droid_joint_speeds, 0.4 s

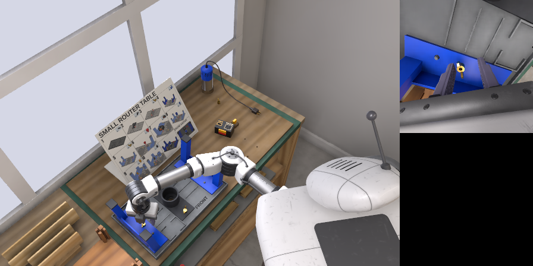R joints -29 90 -83 83 -91 97 129, 435 551 62, 0 0 -100, -29 -96 0, 42. Torso joints 619. Base. Camera -227 383 1392, 62 -6 -78, -14 -99 -4

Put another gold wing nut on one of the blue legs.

[0.16, -0.01, 0.01, 0.29, 0.02, 0.02, 0.13, 0.62, -0.001, 0.000, 0.000, 0.000]
